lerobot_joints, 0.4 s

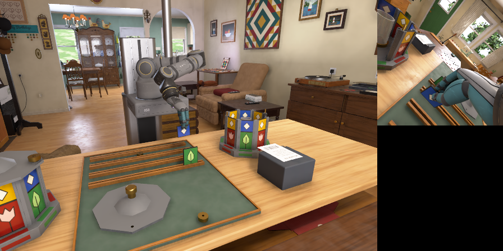R joints -68 81 -84 125 -51 -65 107, 512 23 115, 11 7 -99, 99 7 11, 0, tips 13 34 104, 18 47 105, 3 46 105. Torso joints 583. Base. Camera 1254 -265 381, -88 36 -32, 39 92 -2
{"j1.pos": -67.5, "j2.pos": 81.0, "j3.pos": -83.6, "j4.pos": 124.7, "j5.pos": -50.7, "j6.pos": -64.9, "j7.pos": 106.8, "grip.pos": 0, "thumb_x.pos": 13.2, "thumb_y.pos": 33.6, "thumb_z.pos": 104.3, "index_x.pos": 17.8, "index_y.pos": 46.6, "index_z.pos": 105.0, "middle_x.pos": 3.3, "middle_y.pos": 46.4, "middle_z.pos": 104.9, "t1.pos": 583.5, "forward.pos": 0.0, "left.pos": 0.0, "turn_left.pos": 0.0}

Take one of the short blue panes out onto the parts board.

{"j1.pos": -66.6, "j2.pos": 84.7, "j3.pos": -79.4, "j4.pos": 123.5, "j5.pos": -49.0, "j6.pos": -59.1, "j7.pos": 109.5, "grip.pos": 0, "thumb_x.pos": 13.2, "thumb_y.pos": 43.6, "thumb_z.pos": 100.3, "index_x.pos": 17.2, "index_y.pos": 38.9, "index_z.pos": 102.1, "middle_x.pos": 3.6, "middle_y.pos": 42.1, "middle_z.pos": 102.9, "t1.pos": 582.9, "forward.pos": -0.1, "left.pos": 0.0, "turn_left.pos": 0.0}
